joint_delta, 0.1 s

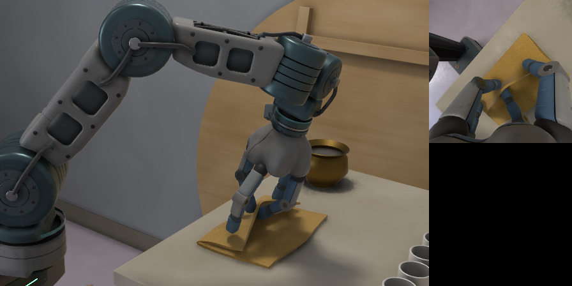R joints -26 -12 31 80 -55 77 92, 424 377 929, -29 0 -96, 96 -1 -29, 1, tips 0 -11 158, 71 0 158, 0 9 157, -71 0 158. Torso joints 518. Camera 895 -444 1389, -53 77 -34, 82 58 3

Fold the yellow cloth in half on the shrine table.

R526468508476559506451499t500504498i500500500m500496498r500500500
